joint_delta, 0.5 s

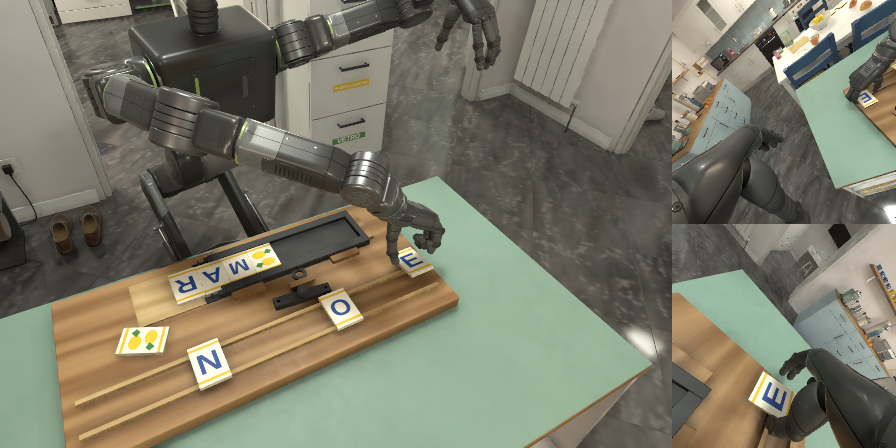R joints 112 -1 -122 48 -35 43 126, 643 87 899, 18 -2 -98, 17 99 1, 60, tips 15 10 124, 24 84 125, 7 86 125, -10 40 66, -21 39 59. L joints 130 70 -78 101 90 -98 30, 449 378 1151, 0 0 -100, -100 0 0, 96, tips 15 12 123, 21 -106 124, 4 -106 125, -13 -107 122, -28 -104 102. Torso joints 206. Base. Camera 1032 -425 1532, -57 47 -67, 62 78 2

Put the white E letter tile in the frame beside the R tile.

R485501496501496482497499t500500500i500499500m500498500r500500500l500499500 B500500500
